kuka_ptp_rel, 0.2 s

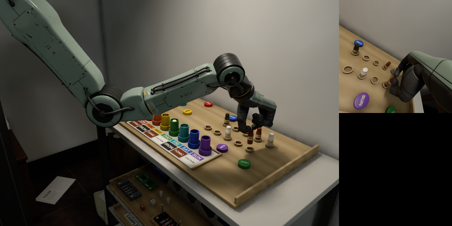R joints 1 28 86 19 -79 -28, 740 69 89, 5 2 -100, 88 48 5, 1, tips 22 40 129, 25 67 131, 8 53 81, -13 49 73. Torso joints 613. Base. Camera 485 -733 528, -1 90 -43, 100 1 0

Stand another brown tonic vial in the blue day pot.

PTP_REL {A1 -0.27, A2 -1.02, A3 7.75, A4 -0.43, A5 -6.31, A6 2.37}
GRIP(0.0)
SET_thumb({thumb_x -0.9, thumb_y 1.2, thumb_z -0.9})
SET_index({index_x 0.0, index_y -1.1, index_z -0.9})
SET_middle({middle_x 0.0, middle_y 0.0, middle_z -2.8})
SET_ring({ring_x 0.0, ring_y 0.3, ring_z -2.0})
